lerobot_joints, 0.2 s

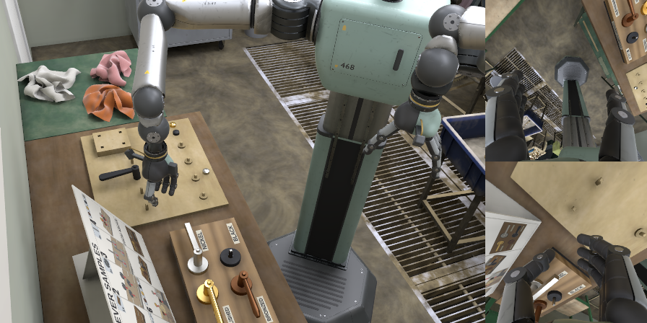R joints 83 77 -102 102 -70 -5 -62, 435 -464 122, 1 2 -100, -100 5 -1, 35, tips 0 -27 145, 23 26 146, 0 26 147, -23 25 147. L joints 128 33 -96 125 -84 35 -88, 394 116 428, 0 0 -100, 0 -100 0, 126, tips 0 76 145, 23 -74 147, 0 -74 147, -23 -74 147. Torso joints 880. Base. Camera 1307 -10 1160, -71 -18 -68, -31 95 6
{"right_j1.pos": 82.9, "right_j2.pos": 76.5, "right_j3.pos": -102.1, "right_j4.pos": 102.0, "right_j5.pos": -70.5, "right_j6.pos": -4.9, "right_j7.pos": -62.3, "right_grip.pos": 27, "right_thumb_x.pos": 0.0, "right_thumb_y.pos": -26.8, "right_thumb_z.pos": 144.6, "right_index_x.pos": 23.0, "right_index_y.pos": 25.7, "right_index_z.pos": 146.4, "right_middle_x.pos": 0.0, "right_middle_y.pos": 25.5, "right_middle_z.pos": 146.6, "right_ring_x.pos": -23.0, "right_ring_y.pos": 25.5, "right_ring_z.pos": 146.8, "left_j1.pos": 128.4, "left_j2.pos": 33.1, "left_j3.pos": -96.1, "left_j4.pos": 125.3, "left_j5.pos": -83.5, "left_j6.pos": 34.9, "left_j7.pos": -87.6, "left_grip.pos": 100, "left_thumb_x.pos": 0.0, "left_thumb_y.pos": 75.7, "left_thumb_z.pos": 144.9, "left_index_x.pos": 23.0, "left_index_y.pos": -74.1, "left_index_z.pos": 146.5, "left_middle_x.pos": 0.0, "left_middle_y.pos": -74.1, "left_middle_z.pos": 146.5, "left_ring_x.pos": -23.0, "left_ring_y.pos": -74.1, "left_ring_z.pos": 146.5, "t1.pos": 880.1, "forward.pos": 0.0, "left.pos": 0.0, "turn_left.pos": 0.0}

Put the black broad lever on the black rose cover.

{"right_j1.pos": 80.8, "right_j2.pos": 80.4, "right_j3.pos": -100.4, "right_j4.pos": 101.8, "right_j5.pos": -69.7, "right_j6.pos": -4.4, "right_j7.pos": -45.4, "right_grip.pos": 28, "right_thumb_x.pos": 0.0, "right_thumb_y.pos": -27.0, "right_thumb_z.pos": 144.6, "right_index_x.pos": 23.0, "right_index_y.pos": 25.8, "right_index_z.pos": 146.4, "right_middle_x.pos": 0.0, "right_middle_y.pos": 25.6, "right_middle_z.pos": 146.5, "right_ring_x.pos": -23.0, "right_ring_y.pos": 25.6, "right_ring_z.pos": 146.7, "left_j1.pos": 128.4, "left_j2.pos": 33.1, "left_j3.pos": -96.1, "left_j4.pos": 125.3, "left_j5.pos": -83.5, "left_j6.pos": 34.8, "left_j7.pos": -87.6, "left_grip.pos": 100, "left_thumb_x.pos": 0.0, "left_thumb_y.pos": 75.7, "left_thumb_z.pos": 144.9, "left_index_x.pos": 23.0, "left_index_y.pos": -74.1, "left_index_z.pos": 146.5, "left_middle_x.pos": 0.0, "left_middle_y.pos": -74.1, "left_middle_z.pos": 146.5, "left_ring_x.pos": -23.0, "left_ring_y.pos": -74.1, "left_ring_z.pos": 146.5, "t1.pos": 880.1, "forward.pos": -0.1, "left.pos": 0.0, "turn_left.pos": 0.0}
